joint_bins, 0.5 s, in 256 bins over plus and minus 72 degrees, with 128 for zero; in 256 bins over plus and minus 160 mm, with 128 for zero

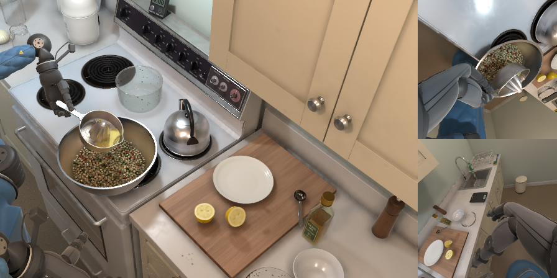R joints 130 33 -65 123 -87 101 -19, 386 -54 419, 36 70 -62, 68 -65 -33, 96, tips 17 -13 122, 29 106 124, 6 107 125, -18 107 121. L joints 97 138 -78 100 -40 104 -79, 154 547 233, 57 -81 -9, 11 -4 99, 0, tips 16 -40 123, 24 -55 125, 6 -54 124, -13 -49 121. Torso joints 361. Camera 569 -510 1272, 1 68 -73, 100 5 6

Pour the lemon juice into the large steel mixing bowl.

128 128 128 128 128 128 128 255 128 128 128 128 128 128 128 128 128 128 128 128 106 131 150 145 131 126 163 0 128 128 128 128 128 128 128 128 128 128 128 128 128
